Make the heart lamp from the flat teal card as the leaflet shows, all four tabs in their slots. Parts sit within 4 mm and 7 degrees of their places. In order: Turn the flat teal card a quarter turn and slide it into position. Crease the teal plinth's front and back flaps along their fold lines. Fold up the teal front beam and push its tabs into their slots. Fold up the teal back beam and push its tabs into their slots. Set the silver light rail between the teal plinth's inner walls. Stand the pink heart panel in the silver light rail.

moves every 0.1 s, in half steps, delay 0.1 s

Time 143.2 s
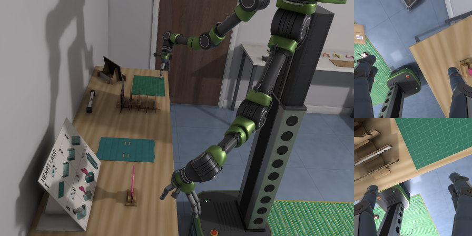C532 R497729757499600500527500596126t500425646i512574647m488574647e561651714 L522729461499600499413500548126t500575645i512426647m488426647e588660522

R502498500 L502498500
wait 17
R501498494t500501500i500499500m500499500 L503500505t500499500i500501500m500501500
R495496473499498504500t500509500i500491500m500491500 L505496525500506502500t500491500i500509500m500509500
R488492445498496510500t500512500i500488500m500488500 L507494556501514506500t500488500i500512500m500512500
R477488410497492516500t500511499i500489499m500489499 L512490594500524508500t500489500i500511500m500511500
R468482382496490522500t500510499i500490499m500490499 L515488625500530510500t500489500i500511500m500511500
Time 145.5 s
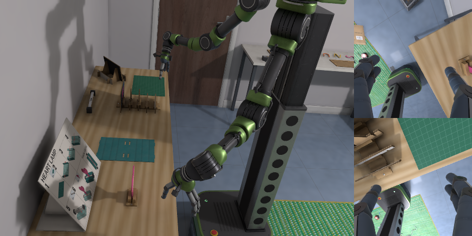C532 R496729754497600500526501597115t500433646i512565647m488565647e563653712 L523728465498600499414499551116t500567646i512435647m488435647e590662525

R463482365496490522500t500511500i500489500m500489500 L517486644500532512500t500489500i500511500m500511500
R461484356496490522500t500512500i500488500m500488500 L518488650500532512500t500489500i500511500m500511500
R461488356496490522500t500512500i500488499m500488499 L518492652502530511500t500489500i500511500m500511500
R459490354496490520500t500512495i500488494m500488494 L518494652502528509500t500489496i500511495m500511495
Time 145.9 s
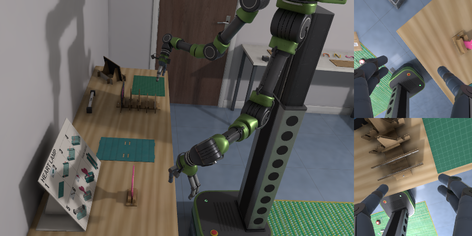C532 R490726733486599498520505598088t500447646i512552647m488552647e569662698 L525727486492600499424494565089t500553646i512448647m488448647e599669541

R459492354496492520500t500512489i500487488m500487488 L516496652502526509500t500489492i500511491m500511491
R459494354497492518500t500513485i500487486m500487486 L518496652500524508500t500487485i500513485m500513485
R461496356497492518500t500511489i500490490m500490490 L518496652500524508500t500488487i500512488m500512488
R461496356495492517500t500502499i500499499m500499499 L518498652500524508500t500495497i500501500m500501500
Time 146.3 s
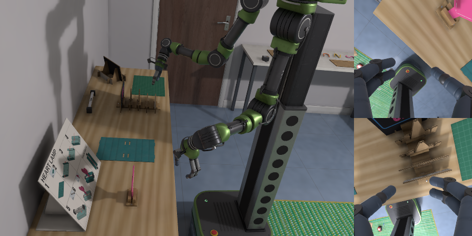C532 R483725709476597495515508599053t500463635i512534635m488534635e575667687 L527726511487599501435491576057t500538638i512464638m488464638e610673555

R461496356495494515500t500508497i500495498m500495498 L518498650502524509500t500492497i500505498m500505498
R459498354495494515500t500499499i500498498m500498498 L518500650502522509500t500498498i500502498m500502498
R457498353497492516500t500507496i500492496m500492496 L518500650502522509500i500502496m500502496
R459498354497492516500t500500499i500500499m500500499 L518500652502522509500t500500499i500501499m500501499
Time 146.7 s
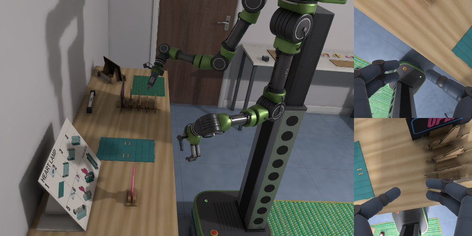C532 R476724685468594492510511599040t500471630i512528631m488528631e578669680 L529725536483599503446488584041t500529631i512471632m488471632e622673565

R459498356497492516500i500501501m500501501 L516500652502522509500i500501499m500501499
R461500356497494516500 L516500652502522509500
R461500356497494518500 L516502652502524509500
R459500354495492517500 L518504652502524509500
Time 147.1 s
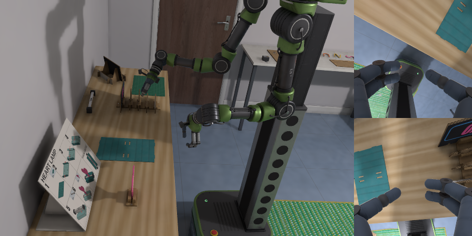C532 R468724661460591490505513599039t500471629i512527631m488527631e577669674 L531725561479598505458486590040t500529630i512472630m488472630e633671566

R459500354495492517500 L518506650502526511500
R459502356495492517500 L516506650502526511500
R459504356497492518500 L514510639502528511500
R460506358496490520500 L513512625502528509500
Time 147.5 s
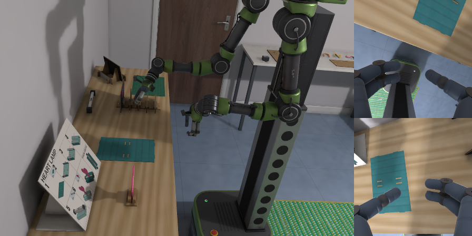C532 R461725637452587486499515599039t500471629i512527631m488527631e573668669 L533726586475597508472485595040t500529630i512472630m488472630e638670560

R463508367496490520500 L511514602502524509500
R468510382496490520500 L509512579503520507500
R473510405497492518500 L505508548
R481508429497494514500 L503502525502506502500
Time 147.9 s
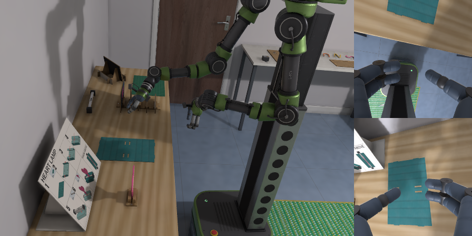C532 R455726615444581482493517598039t500471629i512527631m488527631e566665662 L535728604472595512486483598040t500529630i512472630m488472630e635671555

R490504457
hold
hold
hold
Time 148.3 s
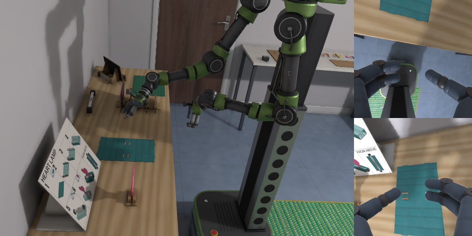C532 R452727605440578480489517598039t500471629i512527631m488527631e563663658 L535729608472595514489483598040t500529630i512472630m488472630e635671555

R502500500
hold
hold
hold
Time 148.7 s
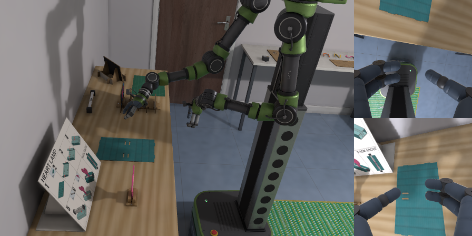C532 R452728605440578480489517598039t500471629i512527631m488527631e562662658 L535729608472595514489483598040t500529630i512472630m488472630e634671555

hold
hold
R504496501 L504498501
hold
R504496501
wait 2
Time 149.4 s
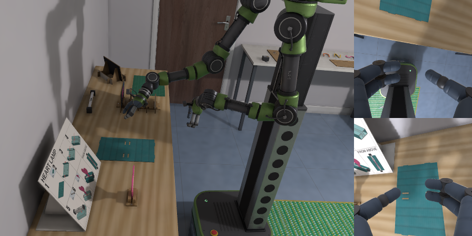C532 R452727605440578480489517598039t500471629i512527631m488527631e563663658 L535729608472595514489483598040t500529630i512472630m488472630e635671555

hold
B506503499
B517507496
B530513494
R493504497500500500500 B541517492
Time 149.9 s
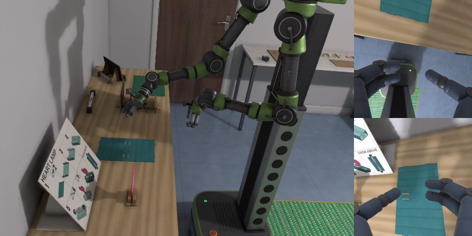C532 R451726605440577480489517598039t500471629i512527631m488527631e560663657 L534728607472595514489483598040t500529630i512472630m488472630e632671553

B549521491
R491506494 B553523489
B553523489
B550521490
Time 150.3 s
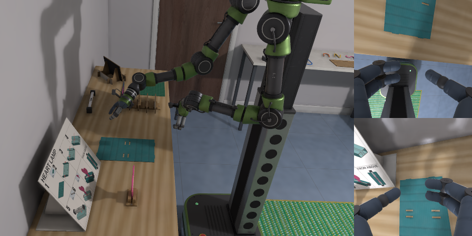C532 R431727599439577481492517598039t500471629i512527631m488527631e544662649 L515729599472595514491483598040t500529630i512472630m488472630e612671543

B543518491
B533514493
B521509495
B510504498
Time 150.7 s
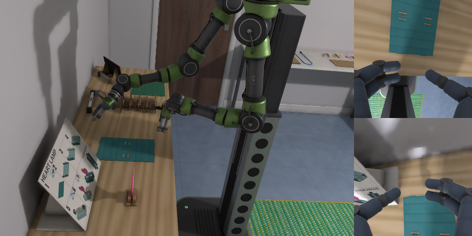C532 R413728594439578483494517598039t500471629i512527631m488527631e528663642 L497729592473595515494482598040t500529630i512472630m488472630e594671534

hold
hold
hold
hold
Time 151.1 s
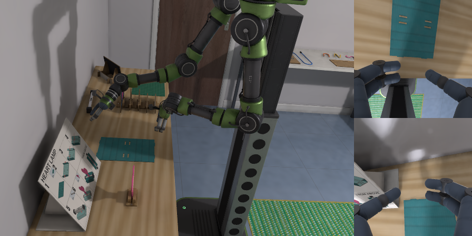C532 R412727594439577483495517598039t500471629i512527631m488527631e526663641 L496728592473595515494483598040t500529630i512472630m488472630e591671533

hold
hold
hold
hold
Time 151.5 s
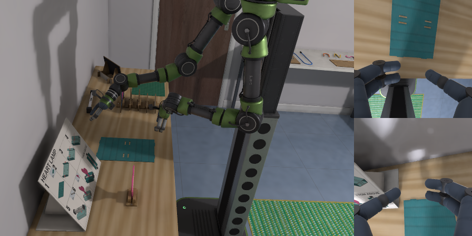C532 R411727594439577483495517598039t500471629i512527631m488527631e525662641 L495729592473595515494483598040t500529630i512472630m488472630e591671533

hold
hold
hold
hold
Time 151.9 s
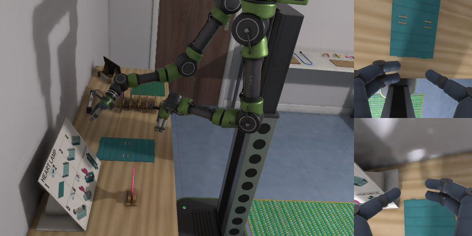C532 R412727594439577483495517598039t500471629i512527631m488527631e525663641 L495729592473595515494483598040t500529630i512472630m488472630e591671533

hold
R502506500e498506500 L502506500e500508500
R504518501e498518500 L504518501e500520500
R504534501e498536500 L504534501e500536500
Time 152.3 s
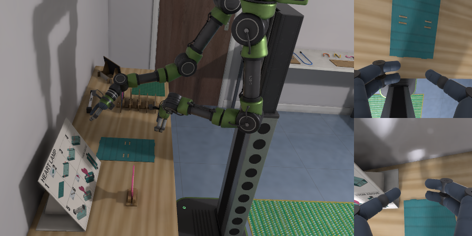C532 R411727594439577483495517598039t500471629i512527631m488527631e525663641 L495729592473595515494482598040t500529630i512472630m488472630e591671533

R504550501e496546499 L502550500e498548502
R502564500e494550499 L502564500e498554502
R500562500e494552499 L500564500e498556502
R500560500e494552499 L502562500e498556502
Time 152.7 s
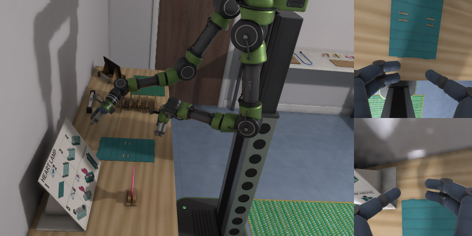C532 R412735594439577483495517598039t500471629i512527631m488527631e525669641 L495736592473595515494483598040t500529630i512472630m488472630e591678533

R502554500e498554500 L502556500e498556502
R504554501e498554500 L502554500e498556500
R504552501e498554500 L502552500e498556502
R502550500e498554500 L502552500e498556502
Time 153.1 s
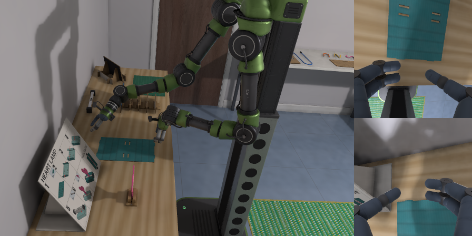C532 R411745594439577483495517598039t500471629i512527631m488527631e525678640 L495746592473595515494482598040t500529630i512472630m488472630e591687533

R502552500e498554500 L502552500e498556500
R502552500e498554500 L502552500e500556500
R502552500e498554500 L502554500e498556500
R502550500e498554500 L502552500e500556500
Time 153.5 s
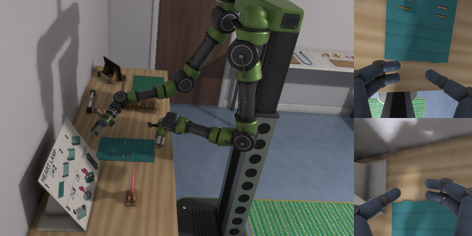C532 R411754594439577483495517598039t500471629i512527631m488527631e525687640 L495755592473595515494483598040t500529630i512472630m488472630e591696533

R502544500e502556500 L502544500e500556500
R502530500e502546500 L502530500e500546500
hold
hold
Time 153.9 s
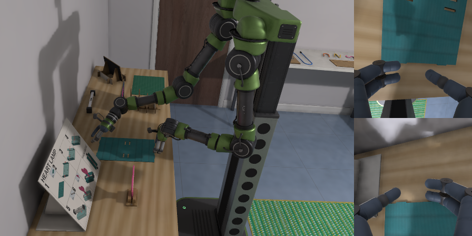C532 R412762594439577483495517598039t500471629i512527631m488527631e525696641 L495763592473595515494483598040t500529630i512472630m488472630e591705533

hold
hold
R501526508 L501526506
R500548514 L499550510
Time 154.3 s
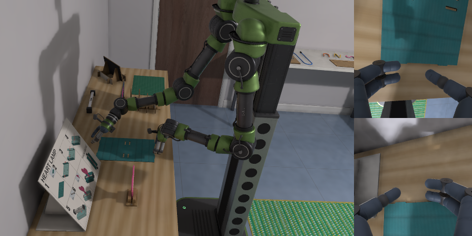C532 R411762594439577483495517598039t500471629i512527631m488527631e525698641 L495764592473595515494483598040t500529630i512472630m488472630e591706533

R502562514500500498500 L497562510500502500500
R505554509 L495556507
R509534505500500498500 L492534503
R516518504500500498500 L492516499500500502500
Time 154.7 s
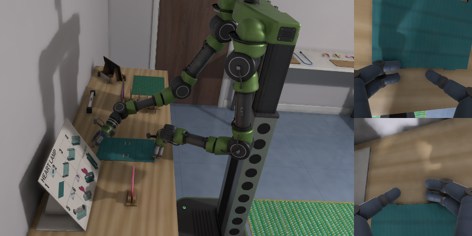C532 R412771596440578483495517598039t500471629i512527631m488527631e522696640 L494773593473595516495483598040t500529630i512472630m488472630e589706534

R521504507501500496500 L501504494
R533502512501500494500m500501500 L514502488
R546502520501498490500 L531502480500500498500m500499501
R559502528500498488500 L542502471
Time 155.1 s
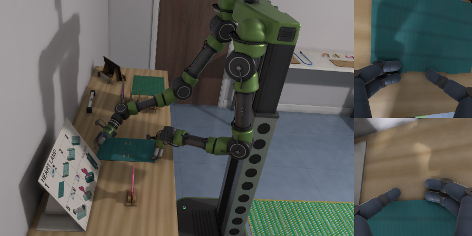C532 R415772597441579483495517598039t500471629i512527631m488527630e524697641 L494774592472595515495483598039t500529630i512472630m488473630e588706534

R578502533500498484500m500502501 L556500459m500498502
R596502537500498482500 L563502448500500498500
R612504537501496478500m500503501 L569500436m500497502
R622504536501496476500 L568502428500500498500
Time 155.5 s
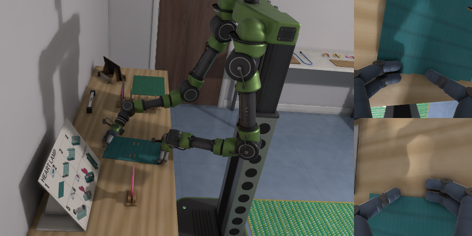C532 R427773602448584483495517598039t500471629i512527631m488527630e534702644 L503774585474595515495483598039t500529630i512472630m488474630e596705532

R627504535501496474500 L559502419500500498500
R627504535501496474500 L542502413m500497502
R622504542501496474500 L512502411m500496502
R615504549499496476500m500501501 L479502413
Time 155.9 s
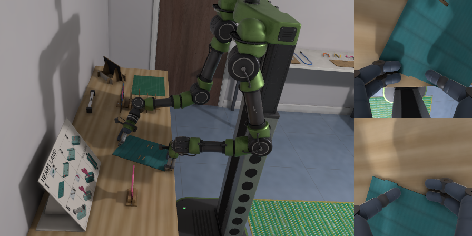C532 R447773608461590482495517598040t500471629i512527631m488529630e549706648 L512774572475595516495483598039t500529630i512472630m488473630e608701535

R607504558500498482500 L443502424500500502500
R599504561500498488500 L416502436499500504500m500496502
R597504559501498492500m500500501 L395502452
R600502551501498492500 L386502465499500506500m500496502
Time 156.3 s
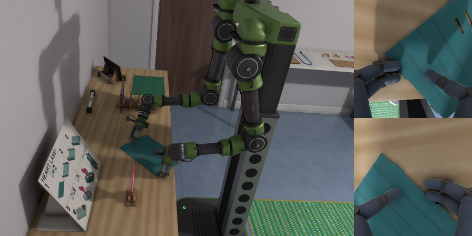C532 R464773618469593482495517598040t500471629i512527631m488529630e563708650 L503774560474595516495482598040t500529630i512472630m488472630e604703544

R601502542 L384502481
R601502531501500494500 L388502493499498506500
R590502520 L401502503m500496503
R579502512499500496500m500501501 L416502509
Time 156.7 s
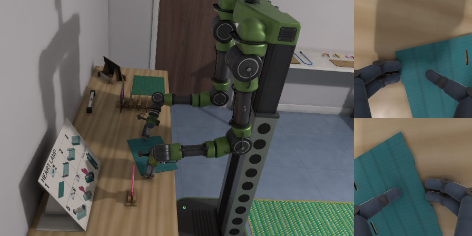C532 R480774624472594482495517598039t500471629i512527631m488528631e577707651 L485774557471595515495483598040t500529630i512472630m488472630e587707542

R562502504 L434502511501500504500
R548502502 L450502512
R530502500500500498500 L469502508
L485502506
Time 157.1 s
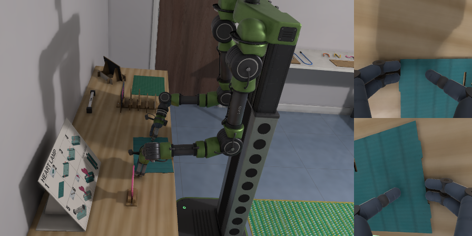C532 R489774625474595482495517598039t500471629i512527631m488528631e587706650 L474774558470594515495483598040t500529630i512472630m488471630e577708541

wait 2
Lm500498503
Rm500502501
R502500502499498496500 L510502501503500496500
R497500504497496490500 L530502500504500488500
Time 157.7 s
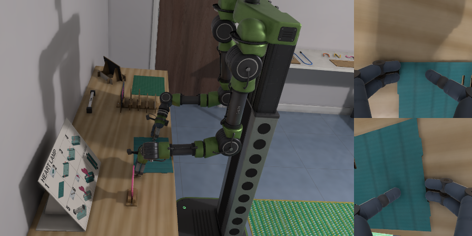C532 R491774625474595482495517598039t500471629i512527631m488528630e588706650 L473773559470594515495483598040t500529630i512472630m488471631e575708541

R491500505496492481500 L555504499507500481500
R487498508495490475500 L575502498510500473500m500498501
R485498508494488471500 L583502499512500469500m500498501
R487498508494488469500 L585502499512500467500
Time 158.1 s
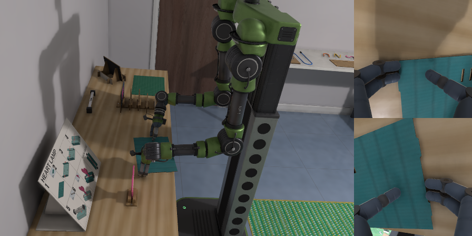C532 R489774626485597479492520598040t500471629i512527631m488528631e583707650 L481773559480596518493480598040t500529630i512472630m488471632e578708541

R487500504495488473500 L574504502510502471500
R492504499497492479500m500499500 L560506506507502477500
R497506494498494488500 L541508511504500484500m500499500
R502506486 L524508515503500490500
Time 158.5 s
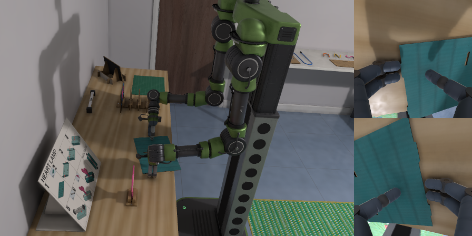C532 R488774627500597476490524597040t500471629i512527631m488528631e571708650 L493774559495597523490476597040t500529630i512472630m488472631e581708542

R502504482 L512506518
R505504480i500501500m500499500 L506504519
R505502480502500500500 L504504519500500500500
R504500482504500501500m500494500 L504500517496500499500i500505501
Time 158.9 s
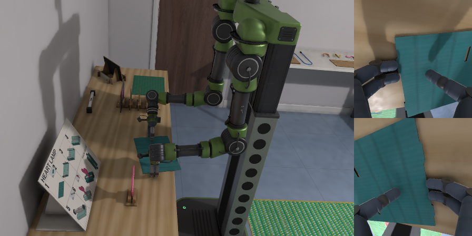C532 R488774625502597477489523597043t500471629i512530631m488533630e569708651 L494774561497597523489477597043t500529630i512467630m488471631e582707542

R504496484512500502500i500497499m500492500 L502498514488500498500i500508501
R504496484520500503500i500495499m500489499 L502496512480500495500i500511500m500501500
R504494486528500504500i500493498m500487498 L502494512472500496500i500514499
R504492488532500504500i500492498m500485497 L503492510468500496500i500516498m500504499
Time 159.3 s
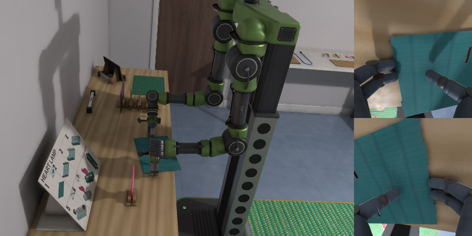C532 R488774624502599485489515598047t500471629i512533632m488537632e570708651 L494774563498599515489485598047t500529630i512462632m488468632e583708541

R503490490530500504500i500491497m500483496 L501490510470502498500i500519496m500505498
R503492492524500503500i500491497m500484496 L501492508476502497500i500521495
R501490492510502503500m500484495 L501488508490502499500i500523493m500501499
R501486492490502501500i500491498m500483495 L501484508510500501500i500525492
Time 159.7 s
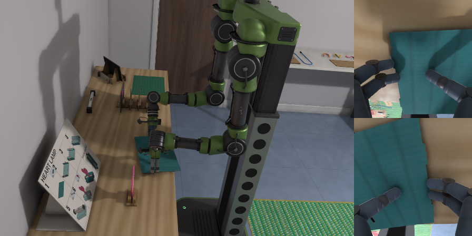C532 R488773623501600501488499599043t500471629i512530631m488533632e571708651 L495773563500600499489501599045t500529630i512461634m488472631e582708540

R501478492474502499500t500503499i500495498m500494499 L501478510526500503500i500527490
R501474492462500497500t500507497i500497499m500493498 L501476510538502503500i500527489
R503476496466500498500t500499500i500504501m500502500 L499478504534502504500i500501499
L500484502i500489504
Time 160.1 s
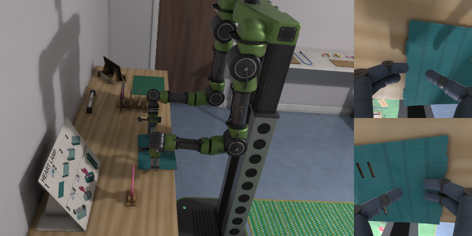C532 R488769622502599488489512599033t500475628i512524629m488526631e571708651 L494770564499599512489488599033t500529630i512486625m488472630e583707540

Rt500496502m500502500 L500492500510500501500i500487505
hold
Li500496501
hold
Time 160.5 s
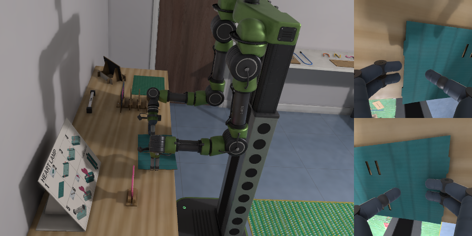C532 R488768622502598481489519598040t500471629i512528630m488528631e571708651 L494768565498598519489481598039t500529630i512474630m488472630e583707541

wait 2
R500504502 L502504498
R500510502 L503512496
R499520506 L503520494
R501526508498500500500 L503526492
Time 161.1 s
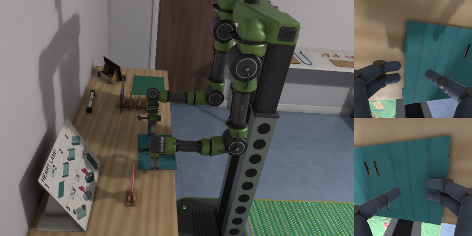C532 R488769622502598481489519598040t500471630i512528630m488528631e571708651 L494769564498598519489481598039t500529630i512473630m488472630e583707541

R500528514494500499500 L504526488506500501500
R500524516490500499500 L504524484510500501500
R499516520490500501500 L503516478510500501500
R501506522 L503508476
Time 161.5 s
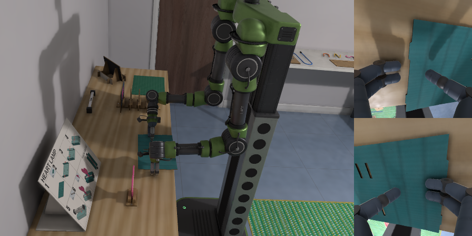C532 R488773624503597478489522597040t500471630i512528630m488528631e569708651 L495774562498597522489478597039t500529630i512473630m488472630e582708541

R501502522 L503500478
R502502518i500501501 L504498484
Rm500502501 L503498490
R501502506m500503501
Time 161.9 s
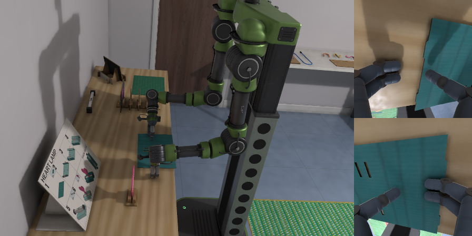C532 R487774627502597476489524596038t500471630i512527630m488526630e569708651 L495774559498597524490476597039t500529630i512473630m488473630e582708542

Ri500502502
Ri500503502m500504502
hold
Rm500504502
R507502507i500504502 L505498509
R514502520m500505502 L509498521
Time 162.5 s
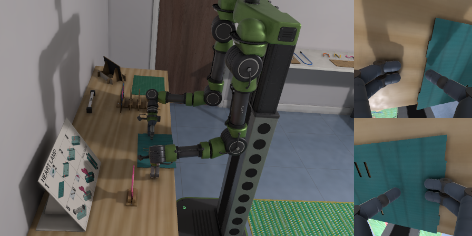C532 R487773627502597476489524596039t500471630i512526630m488527630e569708651 L495774558498597524490476597039t500529630i512473630m488473630e582708542

R522500533500502498500 L515498536500502500500
R528500544500504498500i500504501 L520498545
R529504540 L520500547502504502500
R524508529 L515504540
